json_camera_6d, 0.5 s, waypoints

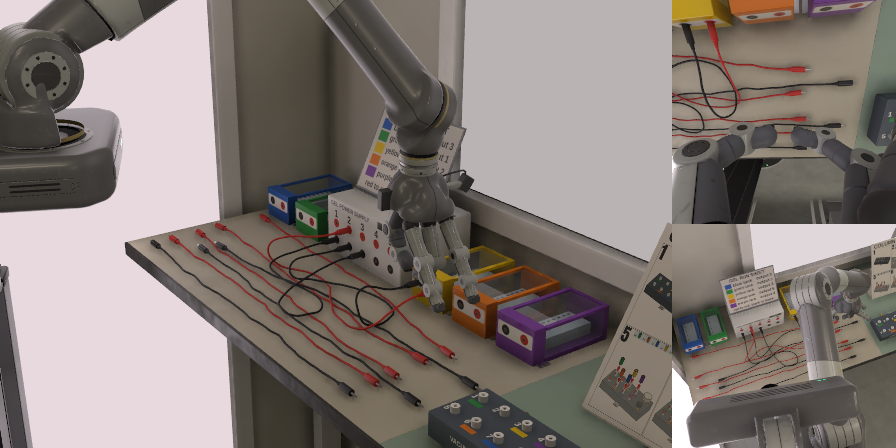R 122 77 1598, -1 91 42, 44 38 -81, 15, tips 0 -20 158, 30 125 157, 0 18 160, -30 125 157. Base. Camera 1590, -1 -93 -36
{"arm": {"position": [0.122, 0.077, 1.598], "rotation": [0.897, -0.173, 0.406, 0.441, 0.379, -0.813], "gripper": 0.015, "thumb": [0.000, -0.020, 0.158], "index": [0.030, 0.125, 0.157], "middle": [0.000, 0.018, 0.160], "ring": [-0.030, 0.125, 0.157]}, "base": [0.000, 0.000, 0.000]}

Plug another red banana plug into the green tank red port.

{"arm": {"position": [0.154, 0.086, 1.619], "rotation": [0.956, 0.097, -0.278, -0.294, 0.368, -0.882], "gripper": 0.015, "thumb": [0.000, -0.020, 0.158], "index": [0.030, 0.124, 0.157], "middle": [0.000, 0.018, 0.160], "ring": [-0.030, 0.124, 0.158]}, "base": [0.000, 0.000, 0.000]}
